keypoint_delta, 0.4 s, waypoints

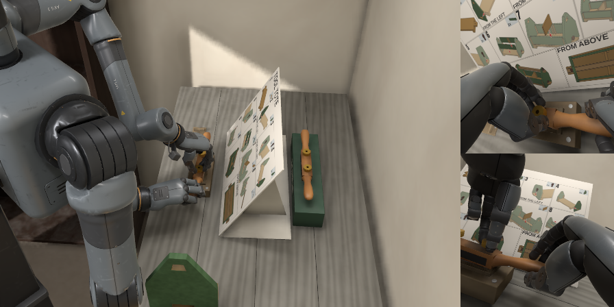R -100 998 894, 53 72 45, 83 -55 -8, 20, tips 17 28 124, 25 63 125, 6 66 125, -13 41 65. L -86 983 978, -1 100 0, -86 -1 -52, 13, tips 17 -33 123, 25 -62 124, 6 -62 123, -13 -40 61. Base. Camera 1063, 0 69 73, 100 0 0

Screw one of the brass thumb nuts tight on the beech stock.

R499500501504498499497503500t500502499i500500500m500498499r500500499 L500500499509500522491500474t502480493i499511496m500509496r500499496
